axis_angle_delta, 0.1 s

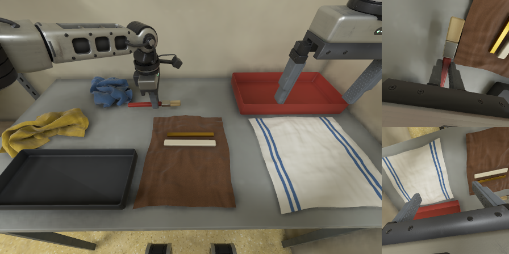R 341 -214 245, 0 0 -100, 0 100 0, 110. L 549 121 53, 0 0 -100, -100 -5 0, 15. Base. Head 0 49. Camera 118 0 417, 66 0 -75, 0 -100 0

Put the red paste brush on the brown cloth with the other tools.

right position: 0.0 0.0 0.0
left position: -1.5 -1.4 0.3; rotation: 0.07 -0.01 -1.00 0.5; gripper: 1.0
base: 0.0 0.0 0.0
head: 0.0 0.2
